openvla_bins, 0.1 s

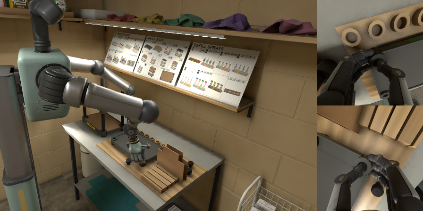R -104 329 1282, 23 86 46, -30 52 -80, 12, tips 0 -17 145, 23 4 147, 0 13 147, -23 6 147. L -199 186 1632, 1 97 23, 44 20 -88, 7, tips 0 15 145, 23 -1 144, 0 -10 147, -23 -6 146. Base. Camera 1619, 6 -93 -37

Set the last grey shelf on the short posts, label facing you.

128 128 128 128 128 128 0 128 135 124 128 124 126 128 124 126 128 124 126 128 128 128 128 128 128 0 128 128 128 128 128 128 128 128 128 128 128 128 128 128 128
